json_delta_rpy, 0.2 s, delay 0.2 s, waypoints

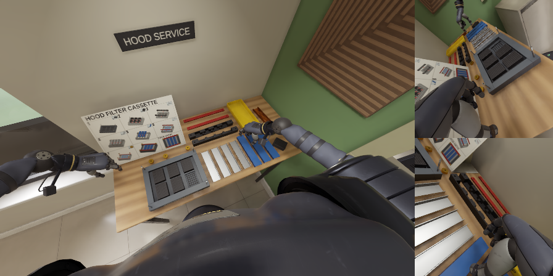R 428 -351 100, 0 0 -100, 88 47 0, 42, tips 15 8 124, 15 86 125, 6 44 74, -10 40 66, -22 39 60. L 438 329 137, 0 0 -100, -7 100 0, 40, tips 15 -9 124, 15 -84 126, 6 -44 74, -10 -40 66, -21 -39 60. Base. Head -18 58. Camera 115 -22 748, 50 -16 -85, -31 -95 0

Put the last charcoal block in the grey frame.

{"right": {"position": {"x": -12.0, "y": -48.0, "z": -10.5}, "rotation": {"roll": -0.1, "pitch": -0.2, "yaw": -17.6}, "grip": 0.43, "thumb": {"thumb_x": 0.5, "thumb_y": -0.1, "thumb_z": -0.6}, "index": {"index_x": -0.1, "index_y": -0.3, "index_z": -0.2}, "middle": {"middle_x": 0.6, "middle_y": 0.0, "middle_z": -0.3}, "ring": {"ring_x": -0.2, "ring_y": 0.5, "ring_z": -0.7}, "little": {"little_x": 0.2, "little_y": 0.0, "little_z": 0.1}}, "left": {"position": {"x": 0.2, "y": -0.6, "z": -0.1}, "rotation": {"roll": 0.5, "pitch": -0.6, "yaw": 0.0}, "thumb": {"thumb_x": -0.1, "thumb_y": 0.3, "thumb_z": 0.0}, "index": {"index_x": 0.0, "index_y": -0.2, "index_z": 0.0}, "middle": {"middle_x": 0.0, "middle_y": 0.1, "middle_z": -0.5}, "ring": {"ring_x": 0.0, "ring_y": -0.1, "ring_z": -0.3}, "little": {"little_x": 0.3, "little_y": 0.4, "little_z": 0.5}}, "head": {"pan": -0.2, "tilt": -0.1}}
